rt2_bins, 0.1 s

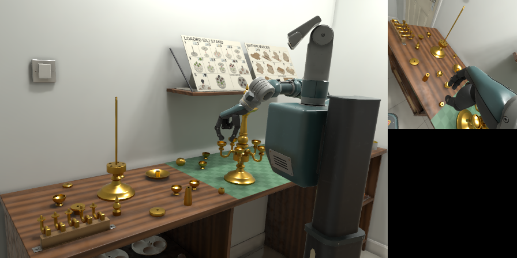R 340 122 264, -2 6 -100, 71 71 3, 22, tips 15 28 124, 24 66 125, 6 65 125, -10 40 66, -22 39 59. Base. Camera -681 693 534, 90 -38 -21, -38 -92 5

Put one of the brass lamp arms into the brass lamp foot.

0 128 128 128 128 128 128 195 128 128 128 128 128 128 128 128 128 128 128 128 128 128 128 128 148 131
